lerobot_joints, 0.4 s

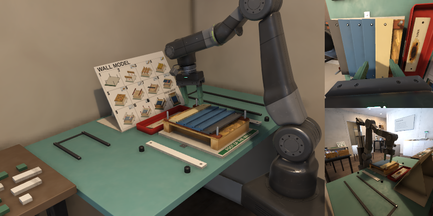R joints -19 26 83 0 81 89, 489 80 109, -16 -6 -98, 93 34 -17, 61. Torso joints 298. Base. Camera -444 788 534, 80 -48 -36, -53 -85 -5
{"j1.pos": -19.3, "j2.pos": 26.2, "j3.pos": 82.9, "j4.pos": -0.4, "j5.pos": 80.8, "j6.pos": 89.3, "grip.pos": 55, "t1.pos": 298.4, "forward.pos": 0.0, "left.pos": 0.0, "turn_left.pos": 0.0}

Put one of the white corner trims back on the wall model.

{"j1.pos": -15.5, "j2.pos": 22.8, "j3.pos": 88.0, "j4.pos": -3.1, "j5.pos": 76.7, "j6.pos": 69.6, "grip.pos": 41, "t1.pos": 298.4, "forward.pos": 0.0, "left.pos": 0.1, "turn_left.pos": 0.0}
